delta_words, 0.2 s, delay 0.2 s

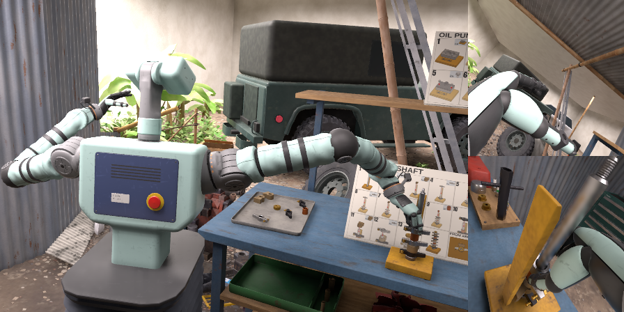R 587 502 1113, 37 93 2, 15 -3 -99, 17, tips 13 19 105, 13 60 106, 6 37 53. L -410 203 1545, 99 -15 7, 12 37 -92, 81, tips 13 10 103, 18 -89 104, 3 -89 105. Base. Camera 633, 1 26 97, 100 -5 0

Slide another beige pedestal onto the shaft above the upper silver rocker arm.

R left 20 up 22 ccw 1 open 17t500488500i500512499m500499509 L right 0 tipaway 0 B500500500
